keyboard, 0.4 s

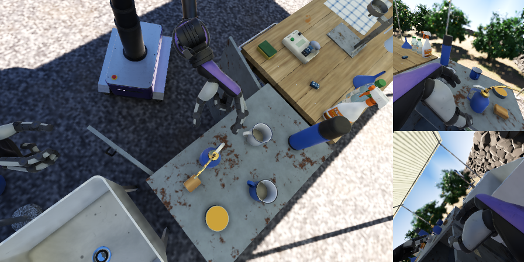R -457 743 172, 97 0 23, 23 0 -97, 66, tips 27 35 217, 36 128 219, 7 128 219, -22 129 213, -36 66 95. L 170 708 250, -9 66 -74, -99 -1 11, 127, tips 27 -5 218, 41 -158 220, 11 -159 219, -17 -70 116, -37 -68 105. Camera 1710, 12 95 29, 99 -13 0

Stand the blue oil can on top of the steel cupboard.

esc
